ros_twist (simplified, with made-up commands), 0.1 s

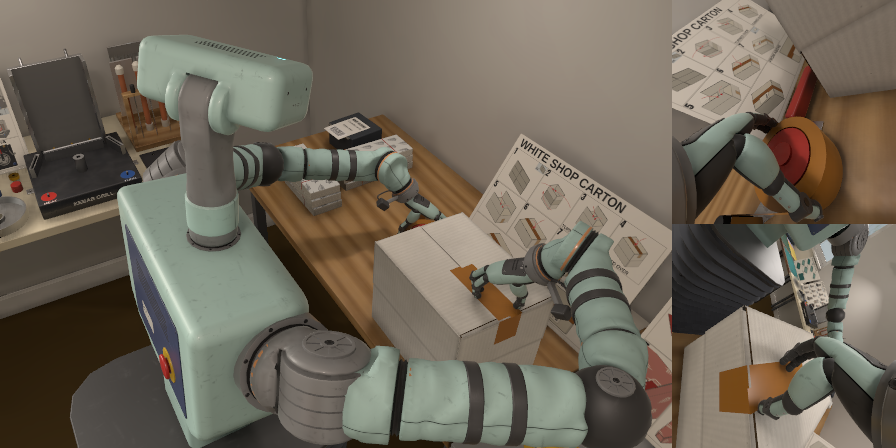R 473 -99 227, 19 17 -97, -58 81 3, 53, tips 13 6 105, 18 73 105, 3 72 105. L 597 259 45, -3 -6 -100, -76 65 -2, 81, tips 13 18 99, 19 -97 99, 3 -97 102. Base. Camera -132 -599 997, 38 67 -64, 87 -49 0

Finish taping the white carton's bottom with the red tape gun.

right_twist: {linear: {x: 0.000, y: 0.000, z: 0.000}, angular: {x: 0.00, y: 0.00, z: 0.00}}
right_gripper: {position: 0.055}
right_thumb: {thumb_x: 0.000, thumb_y: 0.000, thumb_z: 0.000}
right_index: {index_x: 0.000, index_y: 0.000, index_z: 0.000}
right_middle: {middle_x: 0.000, middle_y: 0.000, middle_z: 0.000}
left_twist: {linear: {x: -0.003, y: 0.128, z: -0.001}, angular: {x: 0.15, y: -0.03, z: -0.09}}
left_gripper: {position: 0.081}
left_thumb: {thumb_x: 0.000, thumb_y: 0.000, thumb_z: 0.000}
left_index: {index_x: 0.000, index_y: 0.000, index_z: 0.000}
left_middle: {middle_x: 0.000, middle_y: 0.000, middle_z: 0.000}
cmd_vel: {linear: {x: 0.000, y: 0.000}, angular: {z: 0.00}}
